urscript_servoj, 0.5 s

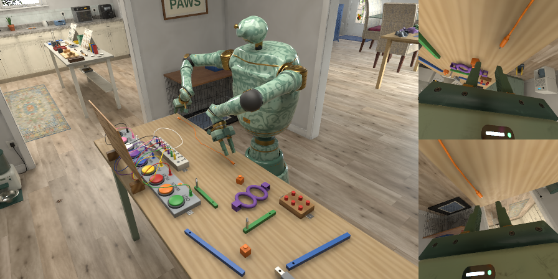R joints 84 74 -108 127 89 -124 19, 345 -452 83, 4 -61 -79, 99 -5 10, 33. L joints 98 12 -119 105 125 -124 49, 400 154 85, 7 61 -79, -100 1 -8, 33. Torso joints 321. Base. Camera 1111 1065 836, -47 -72 -50, -82 58 -6
servoj([1.4650, 1.2950, -1.8799, 2.2242, 1.5548, -2.1717, 0.3325]) # right
rq_move(180) # right
servoj([1.7160, 0.2033, -2.0832, 1.8326, 2.1816, -2.1678, 0.8596]) # left
rq_move(179) # left
set_torso([0.321])
set_base([0.000, 0.000, 0.0000])

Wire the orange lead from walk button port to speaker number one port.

servoj([1.3729, 1.3350, -1.9422, 2.1852, 1.3628, -2.1441, 0.1748]) # right
servoj([1.6535, 0.0635, -2.1592, 1.7617, 2.2605, -2.2465, 0.8664]) # left
set_base([0.000, 0.000, 0.0002])
